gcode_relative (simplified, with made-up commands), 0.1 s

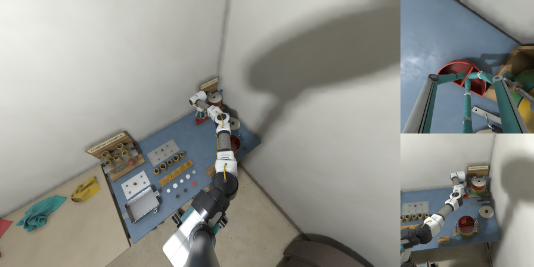R 595 -650 36, 0 0 -100, -19 -98 0, 0, tips 0 -8 199, 5 3 198, -3 3 199. Base. Head -46 59. Camera 39 -61 1105, 35 -37 -86, -72 -69 0

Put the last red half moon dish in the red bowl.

G91 G1 X-4.2 Y3.3 Z12.8 A0.0 B0.0 C2.0 S21.2
